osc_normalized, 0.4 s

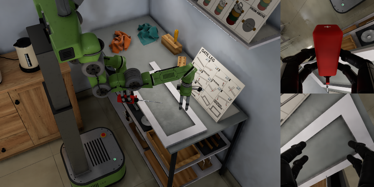R 568 -335 154, 0 0 -100, -58 -82 0, 94, tips 19 -55 147, 18 55 147, -18 55 146, -18 -55 147. L 287 -135 113, 3 -44 -90, 54 76 -35, 34, tips 20 25 144, 18 -26 144, -18 -24 144, -18 26 145. Base. Camera -163 -1266 1463, 29 62 -73, 90 -43 -1

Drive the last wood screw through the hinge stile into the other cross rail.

[-0.001, -0.002, -0.001, 0.000, 0.000, 0.000, -0.49, 0.000, 0.000, 0.000, 0.000, 0.000, 0.000, 0.000, 0.000, 0.000, 0.000, 0.000, 0.000, -0.012, -0.008, -0.005, 0.008, -0.006, -0.019, 0.69, 0.000, 0.000, 0.000, 0.000, 0.000, 0.000, 0.000, 0.000, 0.000, 0.000, 0.000, 0.000, 0.000, 0.000, 0.000]
